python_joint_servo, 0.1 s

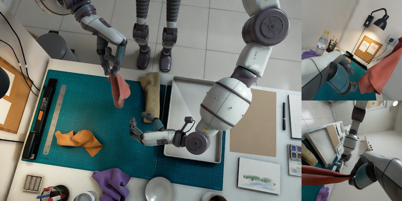R joints 43 35 -23 131 47 -67 -48, 639 -88 372, 76 2 -64, 7 99 11, 0, tips 19 50 153, 25 68 155, 9 56 78. L joints 80 27 -90 52 -22 64 142, 740 14 146, -63 -62 -47, -66 74 -8, 28, tips 21 -34 153, 30 -82 155, 6 -82 154. Torso joints 529. Base. Camera 924 78 1038, -29 -3 -96, -14 99 1
right.servo_j([0.742, 0.617, -0.407, 2.292, 0.824, -1.174, -0.843])
right.gripper.move(0.000)
right.move_thumb(0.019, 0.050, 0.153)
right.move_index(0.025, 0.068, 0.155)
right.move_middle(0.009, 0.056, 0.078)
left.servo_j([1.398, 0.470, -1.569, 0.908, -0.391, 1.115, 2.473])
left.gripper.move(0.028)
left.move_thumb(0.021, -0.034, 0.153)
left.move_index(0.030, -0.082, 0.155)
left.move_middle(0.006, -0.082, 0.154)
torso.move(0.529)
base.move(0.000, 0.000, 0.000)

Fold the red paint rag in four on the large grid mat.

right.servo_j([0.706, 0.629, -0.420, 2.320, 0.738, -1.112, -0.892])
right.move_thumb(0.022, 0.063, 0.149)
right.move_index(0.027, 0.055, 0.151)
left.servo_j([1.397, 0.469, -1.569, 0.907, -0.391, 1.115, 2.473])
left.move_middle(0.006, -0.083, 0.154)
